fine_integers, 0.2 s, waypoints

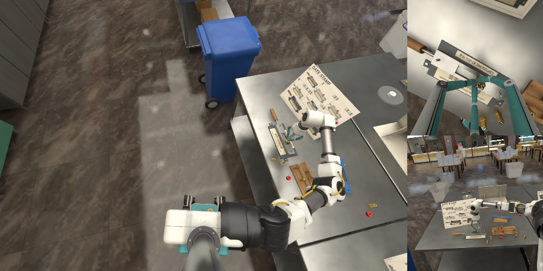R 539 -540 906, 3 0 -100, -97 -25 -3, 8, tips 0 -3 198, 12 5 199, -13 6 199. Base. Camera 37 -10 1997, 42 2 -91, 4 -100 -1
53906,-53960,90572,-24631,19139,-335,757,0,-330,19803,1222,547,19924,-1264,570,19932,0,0,0

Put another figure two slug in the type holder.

53856,-53983,90500,-24634,19141,-320,0,0,-94,19726,616,396,19774,-673,403,19748,-4,-4,-1
